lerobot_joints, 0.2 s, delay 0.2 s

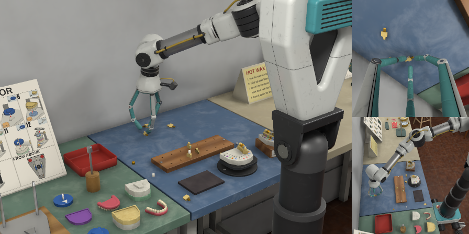R joints 73 2 -107 41 88 -60 -64, 734 -38 31, 11 3 -99, -29 96 -1, 27, tips 0 -20 200, 18 10 200, -17 10 200. Torso joints 516. Base. Camera -753 878 869, 74 -52 -42, -58 -82 -1
{"j1.pos": 73.1, "j2.pos": 2.2, "j3.pos": -107.2, "j4.pos": 41.3, "j5.pos": 87.9, "j6.pos": -59.6, "j7.pos": -63.6, "grip.pos": 16, "thumb_x.pos": 0.0, "thumb_y.pos": -20.2, "thumb_z.pos": 199.5, "index_x.pos": 17.7, "index_y.pos": 10.3, "index_z.pos": 199.7, "middle_x.pos": -17.1, "middle_y.pos": 10.0, "middle_z.pos": 199.9, "t1.pos": 515.7, "forward.pos": 0.0, "left.pos": 0.0, "turn_left.pos": 0.0}

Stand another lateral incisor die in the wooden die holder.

{"j1.pos": 70.8, "j2.pos": -0.3, "j3.pos": -106.5, "j4.pos": 35.7, "j5.pos": 88.0, "j6.pos": -58.7, "j7.pos": -66.6, "grip.pos": 16, "thumb_x.pos": 0.0, "thumb_y.pos": -20.2, "thumb_z.pos": 199.5, "index_x.pos": 17.9, "index_y.pos": 10.9, "index_z.pos": 199.7, "middle_x.pos": -17.4, "middle_y.pos": 10.1, "middle_z.pos": 200.0, "t1.pos": 515.7, "forward.pos": 0.0, "left.pos": -0.1, "turn_left.pos": 0.0}
